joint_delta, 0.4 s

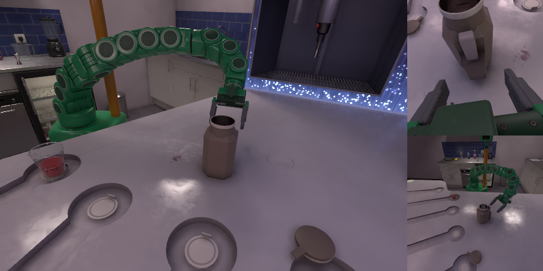R joints -57 19 -18 7 -31 33 98, 382 713 1061, 75 -17 -64, -22 -97 0, 94. Camera 1024 631 1370, -87 1 -49, -1 100 4

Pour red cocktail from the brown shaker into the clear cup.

R523501507515500474509483
